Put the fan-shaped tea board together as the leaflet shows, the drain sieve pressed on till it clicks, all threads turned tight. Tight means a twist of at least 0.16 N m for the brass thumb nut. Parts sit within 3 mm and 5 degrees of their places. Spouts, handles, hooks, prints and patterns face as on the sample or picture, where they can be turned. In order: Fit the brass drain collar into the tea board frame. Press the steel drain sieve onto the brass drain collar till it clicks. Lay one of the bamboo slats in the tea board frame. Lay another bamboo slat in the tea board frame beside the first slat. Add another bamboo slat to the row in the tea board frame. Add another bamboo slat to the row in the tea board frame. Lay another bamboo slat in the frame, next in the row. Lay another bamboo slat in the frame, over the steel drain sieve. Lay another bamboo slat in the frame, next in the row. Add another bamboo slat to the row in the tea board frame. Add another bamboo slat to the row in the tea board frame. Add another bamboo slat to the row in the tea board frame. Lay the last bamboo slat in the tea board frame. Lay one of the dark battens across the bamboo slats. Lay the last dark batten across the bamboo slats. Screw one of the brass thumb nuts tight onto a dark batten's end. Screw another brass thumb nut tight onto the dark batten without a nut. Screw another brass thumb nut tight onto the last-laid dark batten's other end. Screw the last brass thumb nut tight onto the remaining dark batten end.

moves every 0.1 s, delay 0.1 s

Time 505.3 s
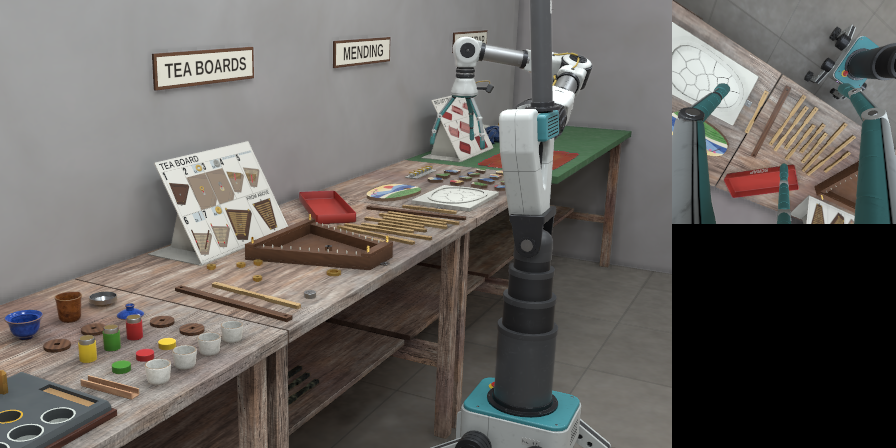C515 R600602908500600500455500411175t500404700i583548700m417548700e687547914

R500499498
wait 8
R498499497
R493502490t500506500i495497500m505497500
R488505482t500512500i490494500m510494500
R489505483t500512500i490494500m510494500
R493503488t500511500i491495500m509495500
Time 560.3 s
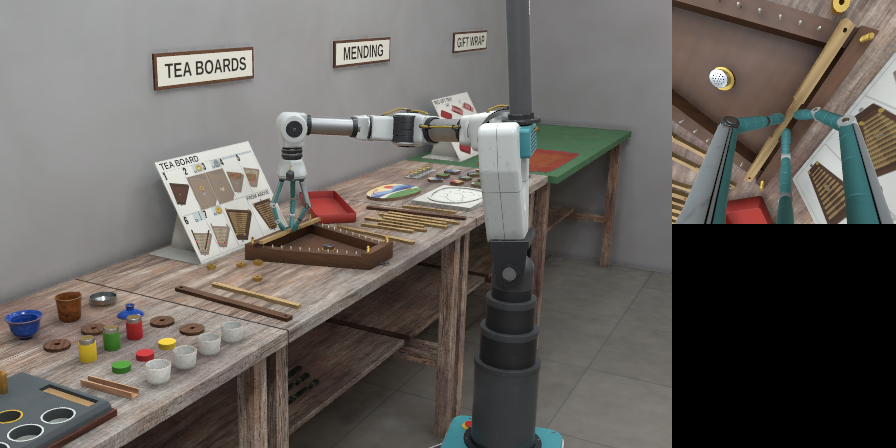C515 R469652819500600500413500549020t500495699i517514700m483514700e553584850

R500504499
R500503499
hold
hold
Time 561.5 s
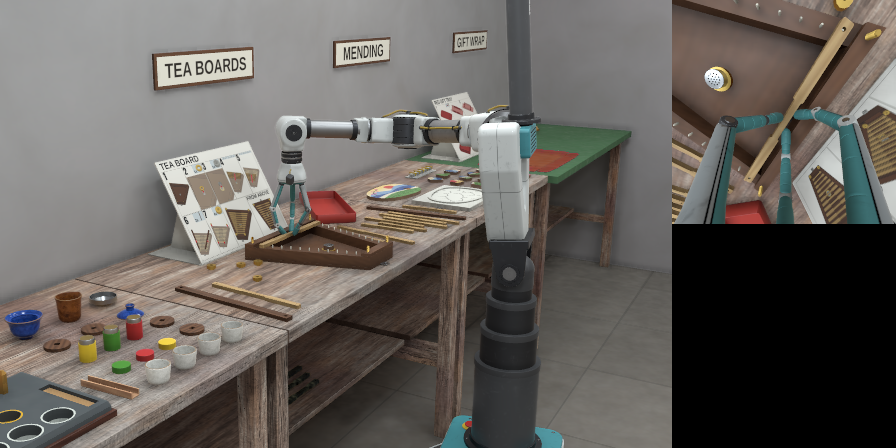C515 R468654819500600500413500549022t500492699i518514700m482514700e553585849

Rt500498500
R500494499i504504500m496504500
R501487500
R507479503501505500500i503504501m497504501
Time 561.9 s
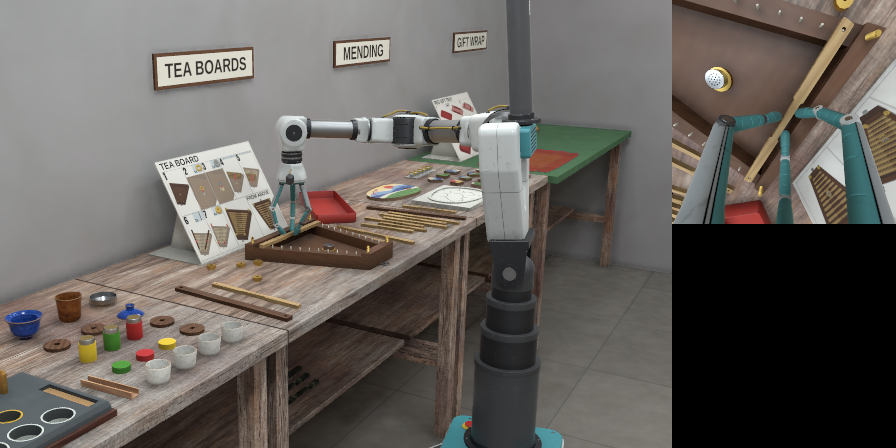C515 R469654819500600500413500549028t500489699i521515699m479515699e553585849

R519475509500515500500t500499500i501501501
R531476515500526500500t500493500i498497500m502497500
R540482520500533500500t500492500i496495499m504494499
R544489522500536500500t500494500i496494499m504494499
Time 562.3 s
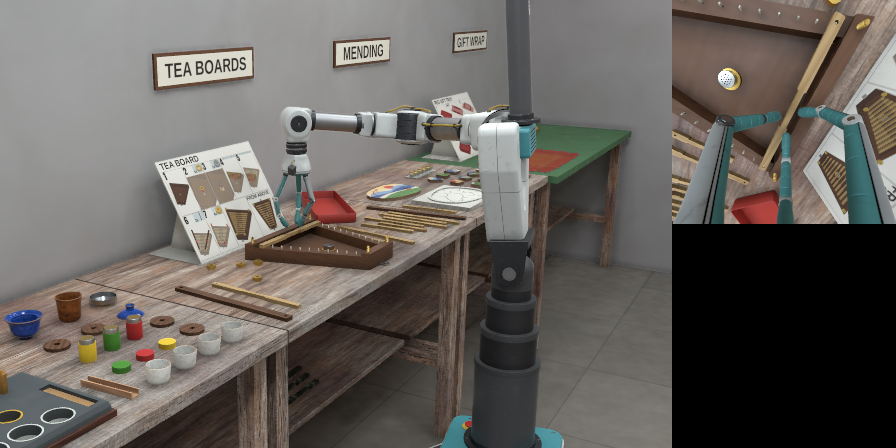C515 R473647822499600500421500561035t500487699i523517700m477518700e557582853

R546493522500537499500t500497500i496496500m504496500
R547496523500538499500i497497500m503497500
R547497523500538499500
R547498523500538500500m501499500
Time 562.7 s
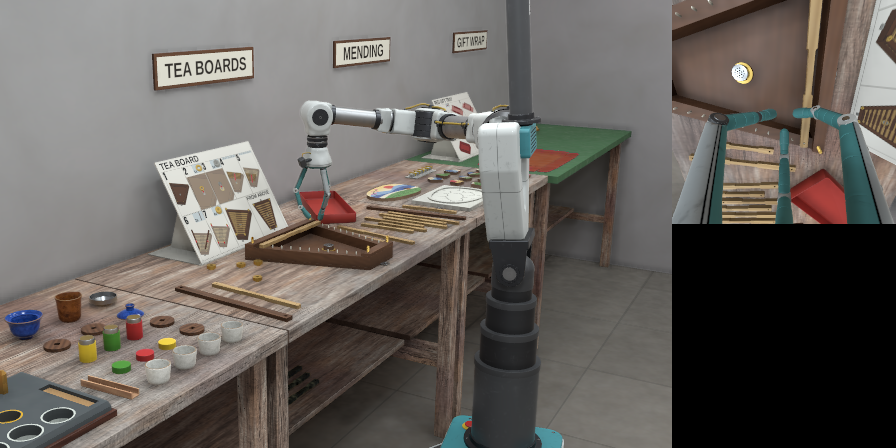C515 R488644830499600500453500588029t500480699i518511699m482511699e571582862

R547498523500538500500
R547499523500538500500
R547500523500538499500e550494513
R547501522500537499500
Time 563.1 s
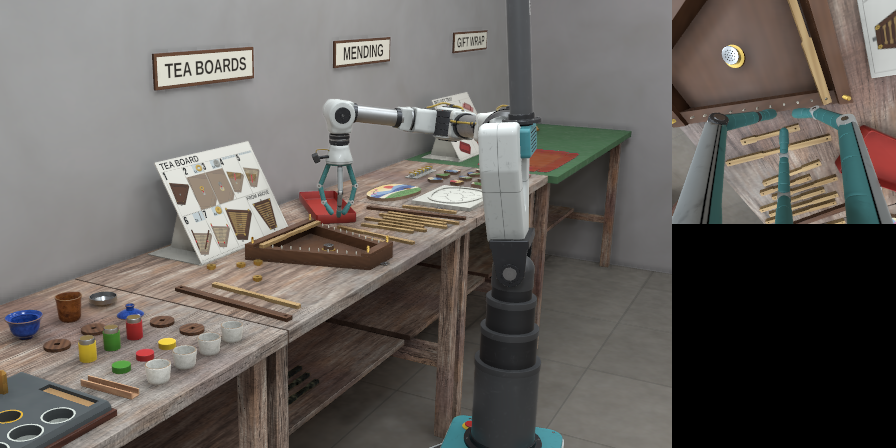C515 R503644839499600500495500600027t500480699i518511699m483510699e587582868

R546503522500537499500
R545508522500537499500
R543514521500536500500
R536519518500529500500
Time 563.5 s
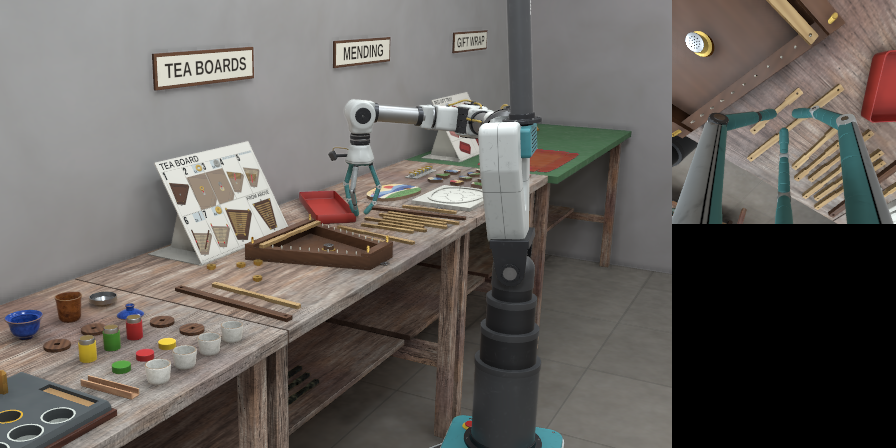C515 R519646847500600500538500593027t500480699i518511699m483510699e604580872

R526525512500518500500
R515525506
R507521502
R503513500500500500500
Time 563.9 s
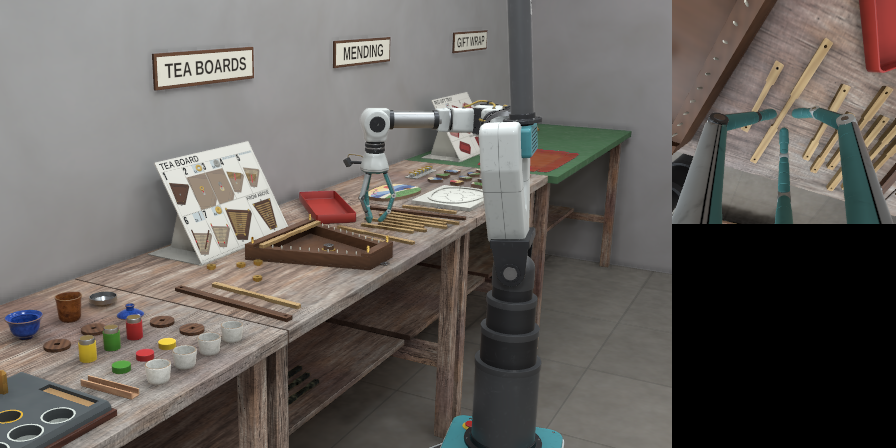C515 R528654853500600500560500580027t500480699i518511699m483510699e615580872

hold
hold
R500500499
hold
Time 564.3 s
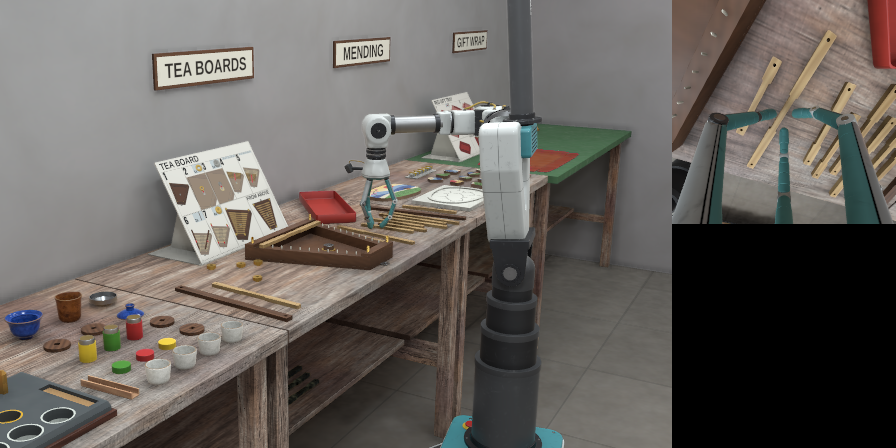C515 R529657853500600500561500580027t500480699i518511699m483510699e616581872

hold
hold
R501503498
R502508498
R502511498
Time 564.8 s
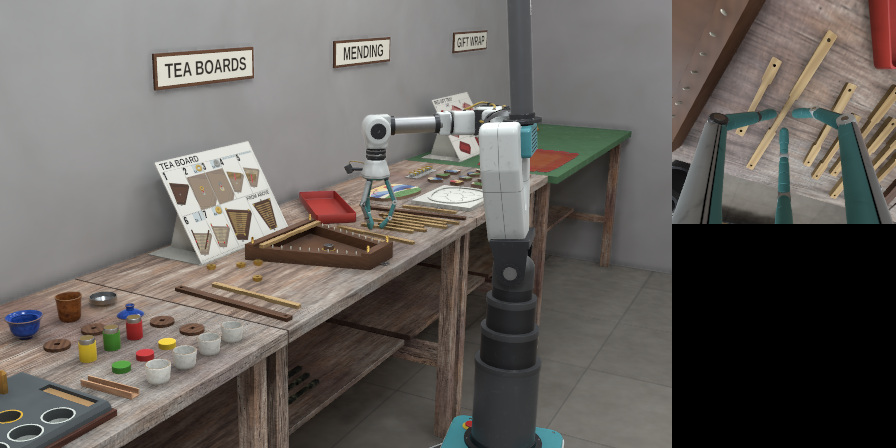C515 R529658853500600500561500580027t500480699i518511699m483510699e616581872

R502512499
R501510499
R500508499
hold
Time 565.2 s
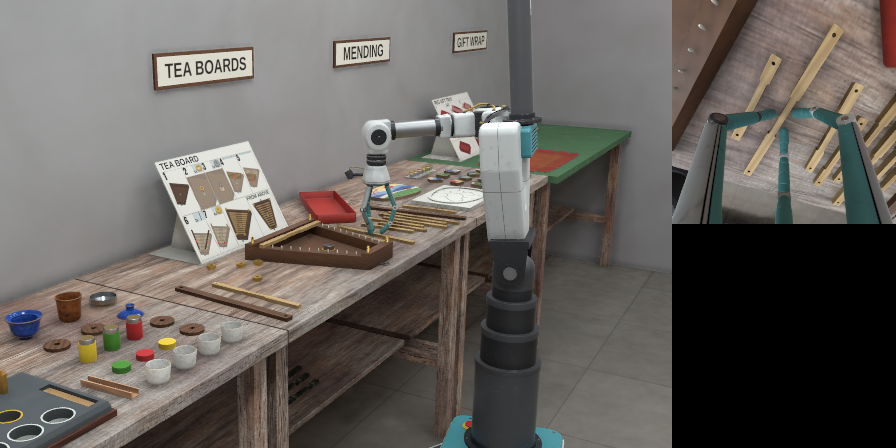C515 R529662853500600500561500580027t500480699i518511699m483510699e616582872

hold
R501500498
hold
R501499499
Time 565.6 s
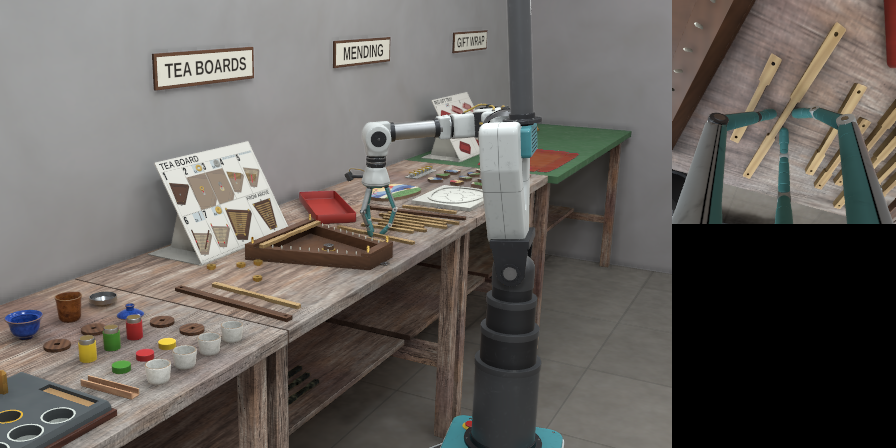C515 R529663853500600500560500580027t500480699i518511699m483510699e616582872

hold
Rt500504502
hold
Rt500505501
Rt500508499
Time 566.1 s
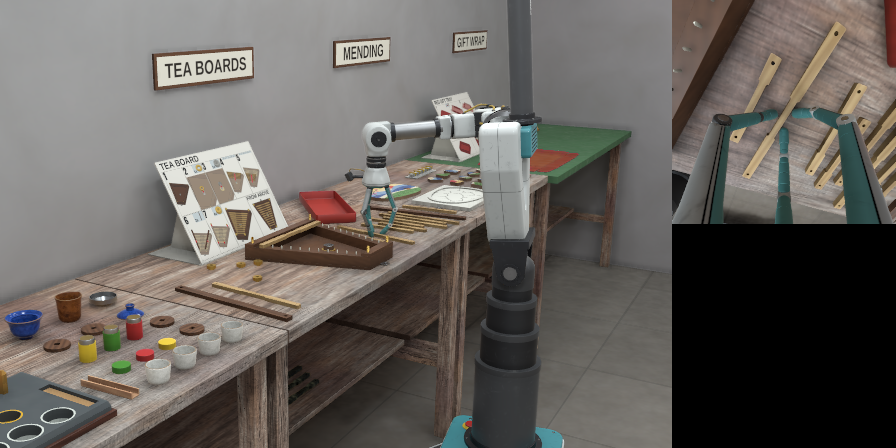C515 R529663853500600500560500580025t500483701i518511699m483510699e616582872

Rt500509498
Rt500508498
Rt500508498
Rt500508498
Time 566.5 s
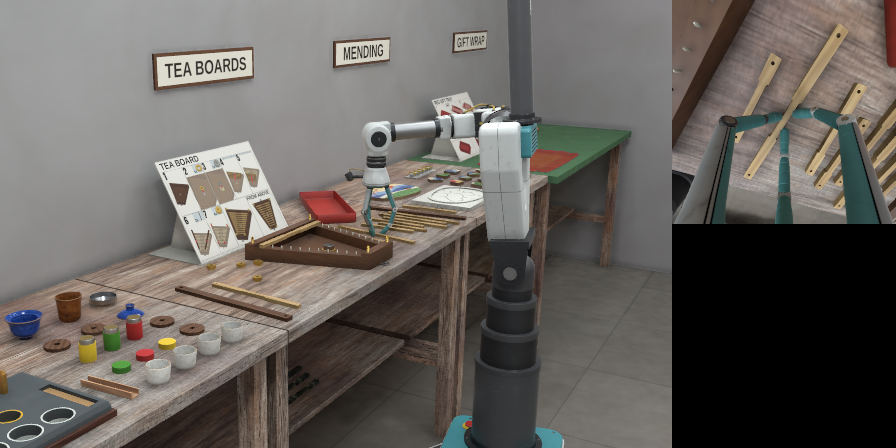C515 R529663853500600500561500580021t500491700i518511699m483511699e616582872

Rt500508498
Rt500508498
hold
hold
